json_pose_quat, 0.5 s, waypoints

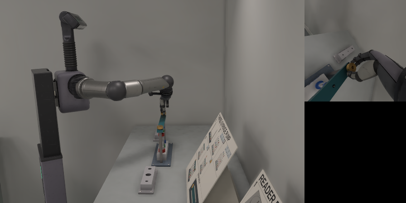R 473 -250 192, -1 -2 -100, 34 94 -2, 21, tips 12 23 104, 20 57 106, 5 56 105, -8 34 53. Base. Camera -210 -1712 604, 38 90 -21, 92 -40 -4
{"arm": {"position": [0.473, -0.250, 0.192], "rotation": [0.004, -0.175, -0.985, 0.009], "gripper": 0.021, "thumb": [0.012, 0.023, 0.104], "index": [0.020, 0.057, 0.106], "middle": [0.005, 0.056, 0.105], "ring": [-0.008, 0.034, 0.053]}, "base": [0.000, 0.000, 0.000]}

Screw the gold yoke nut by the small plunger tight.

{"arm": {"position": [0.473, -0.248, 0.192], "rotation": [0.002, -0.696, -0.718, 0.002], "gripper": 0.006, "thumb": [0.015, 0.035, 0.101], "index": [0.019, 0.049, 0.104], "middle": [0.005, 0.050, 0.103], "ring": [-0.008, 0.034, 0.049]}}
